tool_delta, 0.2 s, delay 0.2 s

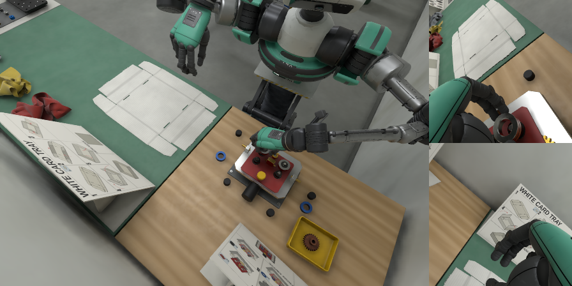R -38 408 463, 0 100 0, -54 0 -84, 23, tips 15 28 124, 24 66 126, 6 66 125, -10 40 66, -21 39 60. L 189 646 343, 0 100 0, 80 -1 -60, 33, tips 15 -22 124, 24 -71 125, 6 -70 125, -10 -42 56, -22 -42 51. Base. Camera 766, 2 87 49, 100 -3 0

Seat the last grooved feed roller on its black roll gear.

R500500500t500500500i500501500m500500500l500499500 L501499503500500500485t501488498i499506499m500506498r500500500l500500500 B500500500
